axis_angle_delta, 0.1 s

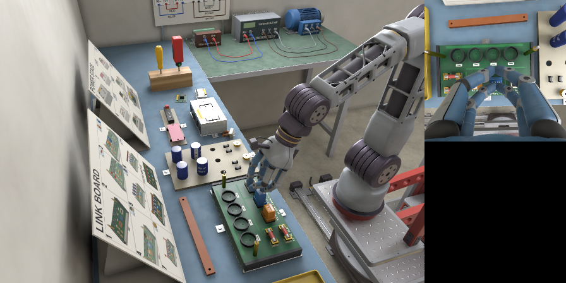R 749 56 99, 40 0 -92, -1 -100 0, 0, tips 18 -6 147, 18 6 147, -18 7 147, -18 -5 147. Base. Camera 1037 591 715, -23 -75 -62, -96 29 0

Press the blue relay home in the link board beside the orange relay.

position: 0.2 0.0 -1.4; rotation: 0.16 -0.99 0.01 1.2; thumb: 0.0 0.4 -0.2; index: 0.0 -0.7 -0.3; middle: 0.0 -0.5 -0.2; ring: 0.0 0.6 -0.3
